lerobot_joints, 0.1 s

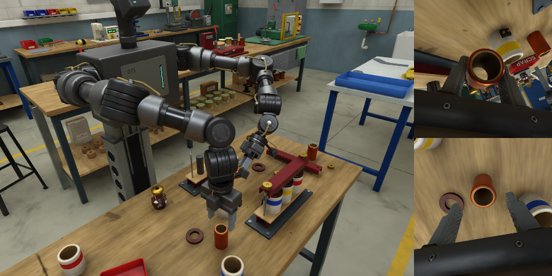R joints 99 10 -124 62 -65 23 -125, 648 -182 108, 0 0 -100, 100 0 0, 64. L joints 85 28 -107 86 -35 25 12, 554 54 98, -11 -70 -71, 63 -60 49, 42. Torso joints 758. Base. Camera 980 -609 695, -57 65 -49, 76 65 -3
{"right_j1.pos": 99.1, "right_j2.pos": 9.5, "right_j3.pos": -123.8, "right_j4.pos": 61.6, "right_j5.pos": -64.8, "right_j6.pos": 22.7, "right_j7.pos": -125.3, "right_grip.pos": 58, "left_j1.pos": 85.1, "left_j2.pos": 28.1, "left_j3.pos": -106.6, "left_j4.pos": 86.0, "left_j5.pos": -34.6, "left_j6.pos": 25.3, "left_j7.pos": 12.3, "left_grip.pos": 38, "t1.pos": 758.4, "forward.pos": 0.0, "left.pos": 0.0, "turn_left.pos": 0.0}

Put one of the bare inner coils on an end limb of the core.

{"right_j1.pos": 99.1, "right_j2.pos": 9.6, "right_j3.pos": -123.7, "right_j4.pos": 61.7, "right_j5.pos": -64.8, "right_j6.pos": 22.6, "right_j7.pos": -125.2, "right_grip.pos": 58, "left_j1.pos": 87.1, "left_j2.pos": 28.3, "left_j3.pos": -110.5, "left_j4.pos": 87.1, "left_j5.pos": -30.5, "left_j6.pos": 25.6, "left_j7.pos": -1.0, "left_grip.pos": 26, "t1.pos": 758.1, "forward.pos": 0.0, "left.pos": 0.0, "turn_left.pos": 0.0}
